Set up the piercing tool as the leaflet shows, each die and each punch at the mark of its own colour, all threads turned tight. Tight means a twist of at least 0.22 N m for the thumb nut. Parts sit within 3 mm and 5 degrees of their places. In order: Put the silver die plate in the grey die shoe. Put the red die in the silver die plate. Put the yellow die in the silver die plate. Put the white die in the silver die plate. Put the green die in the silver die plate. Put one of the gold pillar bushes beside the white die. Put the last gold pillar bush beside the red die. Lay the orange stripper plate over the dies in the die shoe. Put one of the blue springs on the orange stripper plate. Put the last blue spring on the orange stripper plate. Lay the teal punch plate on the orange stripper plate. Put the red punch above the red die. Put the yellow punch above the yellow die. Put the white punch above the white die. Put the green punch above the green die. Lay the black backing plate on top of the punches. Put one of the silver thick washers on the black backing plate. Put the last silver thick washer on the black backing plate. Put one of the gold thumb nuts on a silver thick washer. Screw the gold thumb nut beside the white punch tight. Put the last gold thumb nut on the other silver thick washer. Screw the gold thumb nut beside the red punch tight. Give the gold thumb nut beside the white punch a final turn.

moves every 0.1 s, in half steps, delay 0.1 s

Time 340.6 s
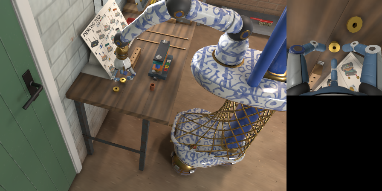C549 R488744490500600500405500530046t500469633i527516632m473516633e544625472

hold
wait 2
R500514500
R500530500t500501500i498499501m502499500
R500532500t500504500i496498501m504497500e491524495
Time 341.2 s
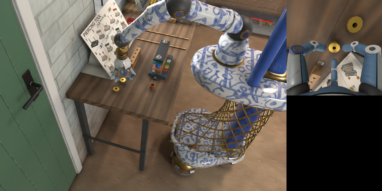C549 R488746490500600500405500530046t500469633i527516632m473516633e544626472

R500524500i496497500
R502514499t500504500i495497500m504498500
Rt500505500i495497500m504498500
Rt500505500m504498500
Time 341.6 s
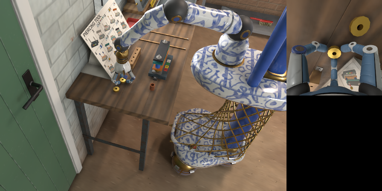C549 R488751490500600500405500530037t500473633i523513633m477513633e542630471

Ri500500499m504498500
Rt500498500m504498500
R500496500t500501498i496497497m503498498
R500482500500498500500t500503497i492495496m505497496
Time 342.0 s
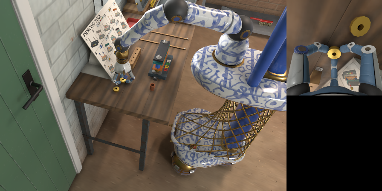C549 R488751490500600500405500530031t500476633i521513633m480512633e542630471

R501462502500496500500t500505497m505497496
R507440506500488500500t500504498
R516422513500480500500t500504498i493496497m505498497
R532418530500474500500t500505498m506497497
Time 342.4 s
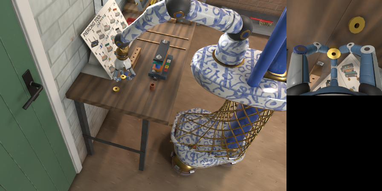C549 R489743490500600500403500526029t500476632i519511632m481510632e545624471

R546424543500470500500i492495495m507497496
R560440555500470500500t500506497i491495495
R570454564500470500500
R574462569501470497500
